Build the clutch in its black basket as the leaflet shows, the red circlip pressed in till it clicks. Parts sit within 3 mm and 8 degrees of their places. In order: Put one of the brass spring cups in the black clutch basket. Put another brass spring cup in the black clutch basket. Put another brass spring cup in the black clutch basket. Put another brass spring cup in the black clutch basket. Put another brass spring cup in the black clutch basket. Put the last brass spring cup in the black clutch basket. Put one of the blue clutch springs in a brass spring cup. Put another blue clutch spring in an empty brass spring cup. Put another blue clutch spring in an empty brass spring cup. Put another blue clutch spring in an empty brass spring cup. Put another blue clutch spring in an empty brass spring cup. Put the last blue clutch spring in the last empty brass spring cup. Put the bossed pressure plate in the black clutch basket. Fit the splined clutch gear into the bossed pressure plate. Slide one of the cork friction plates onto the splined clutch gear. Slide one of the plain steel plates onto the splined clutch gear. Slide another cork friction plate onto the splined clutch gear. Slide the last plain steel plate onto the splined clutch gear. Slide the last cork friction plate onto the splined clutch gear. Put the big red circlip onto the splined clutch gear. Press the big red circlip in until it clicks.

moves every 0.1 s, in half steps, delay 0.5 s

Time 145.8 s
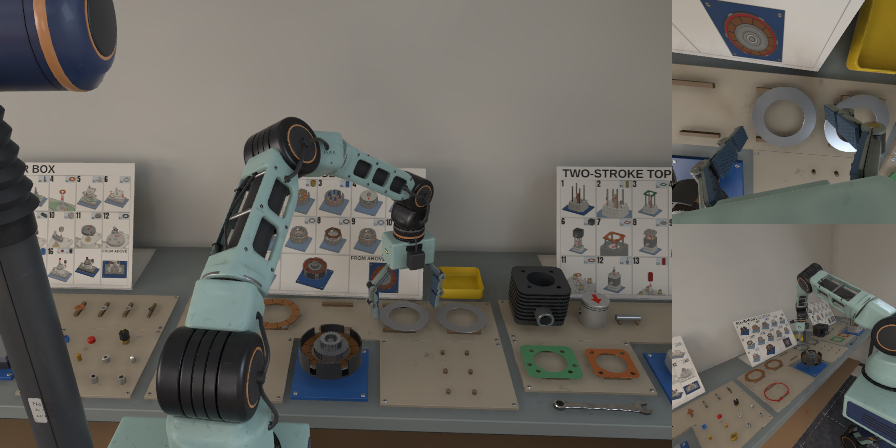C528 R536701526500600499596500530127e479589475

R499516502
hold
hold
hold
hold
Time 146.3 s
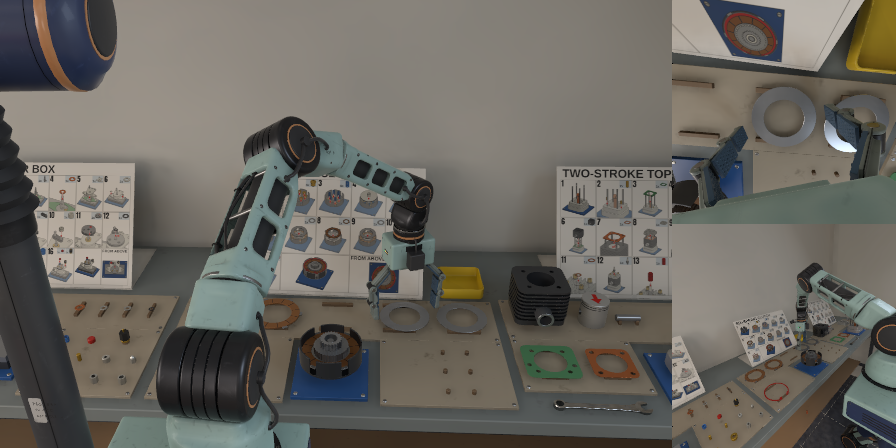C528 R536702526500600500596500530126e479590475

hold
R500500500500500500487
hold
hold
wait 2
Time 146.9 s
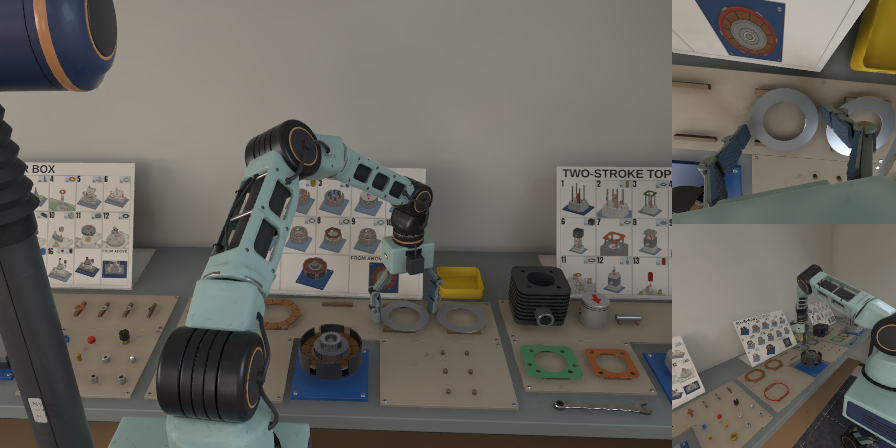C528 R536704526500600500596500530118e479591475

hold
R500492500
R501480498
R493454492500502500500
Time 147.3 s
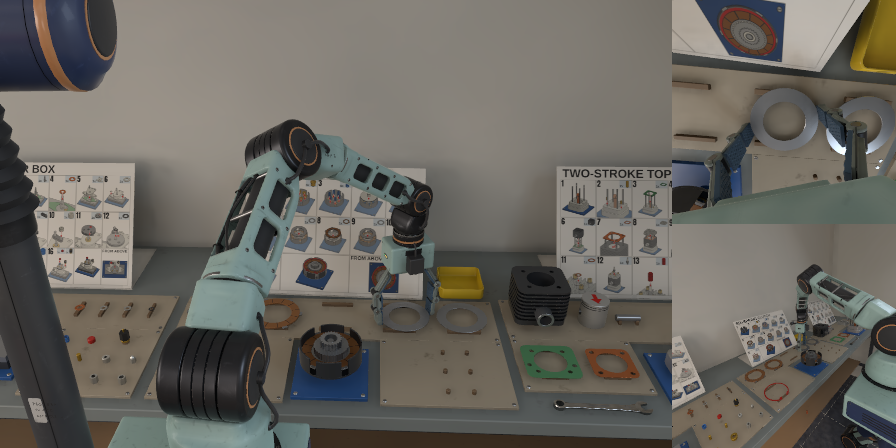C528 R536703526500600500596500530107e479591475

R483430481500504500500
R465416461500510500500
R446420441500514500500e440418452
R430446425497518501500
R420470415497520501500
R420488410497520501500
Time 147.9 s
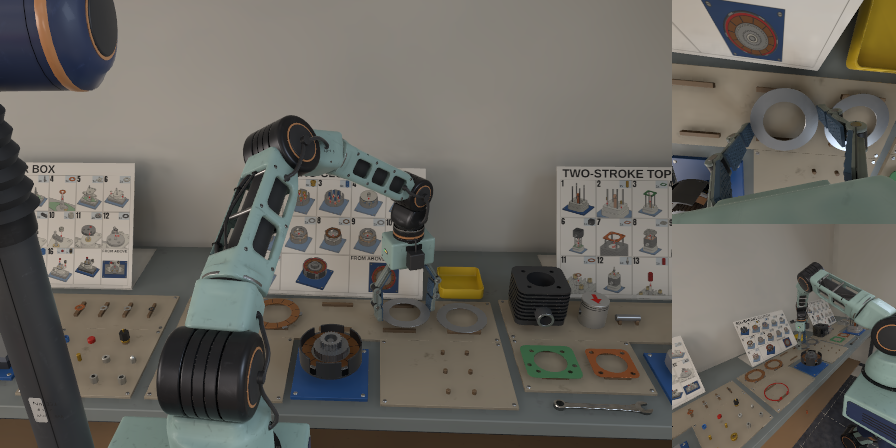C528 R535699526500600500596500529107e478587474

R420496410497520501500
R421502413497520501500e452454440
R425502418497520501500e458462441
R438500432497516501500e470470448
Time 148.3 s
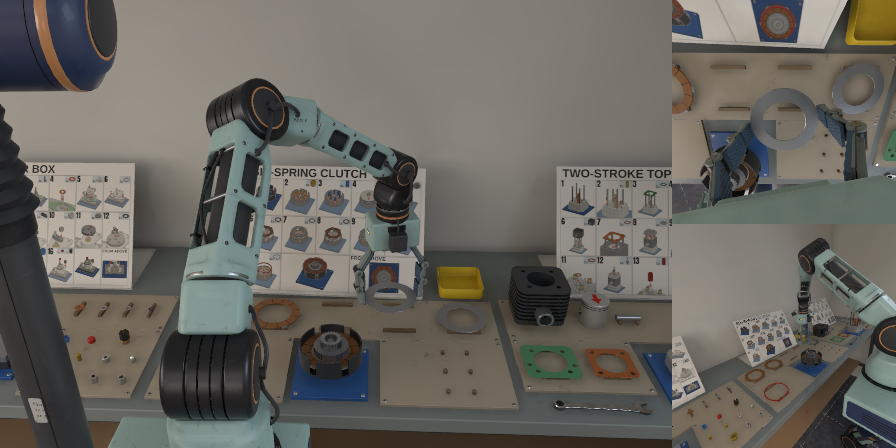C528 R524683514501600501598499519107e466570463

R456500449497512501500e481478461
R477504473e491492483
R490510490499502502500
R497516498
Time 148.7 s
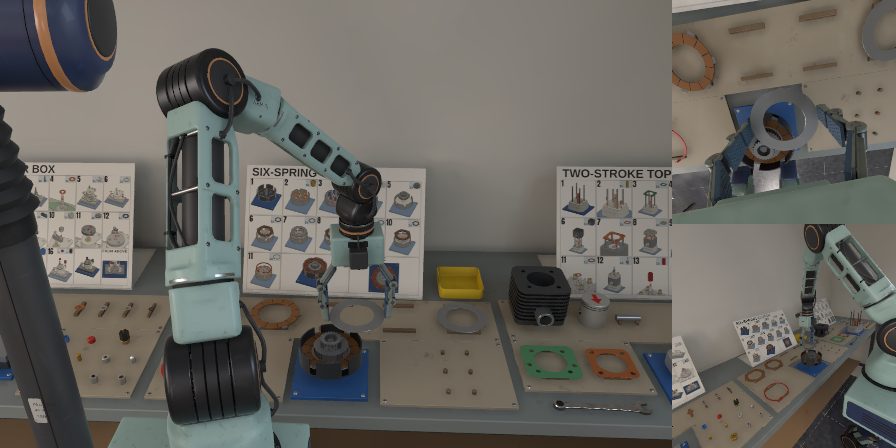C528 R507682495501600501600499505107e455557449

R500518500
R502512501
hold
R500500500
